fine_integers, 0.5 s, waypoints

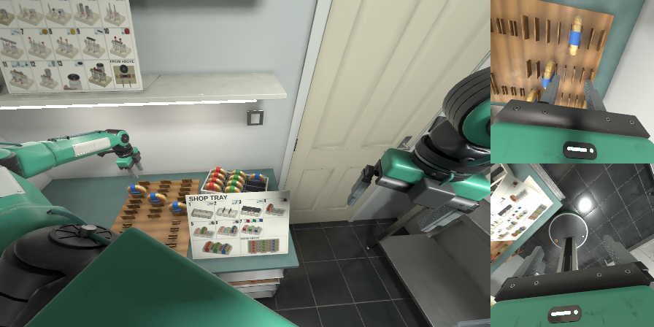R 403 -130 525, 0 0 -100, 0 -100 0, 110. L 417 785 199, 0 0 -100, 88 48 0, 45. Base. Head 26 43. Camera 129 39 809, 66 32 -68, 44 -90 0
40299,-13038,52453,31412,-13,-30,11000,41729,78538,19935,15975,27017,3,4466,0,0,0,4551,7497

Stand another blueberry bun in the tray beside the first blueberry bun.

40323,-13011,52445,31408,-11,-30,11000,38028,83939,15026,15776,27221,57,4466,-12,13,3,4535,7492
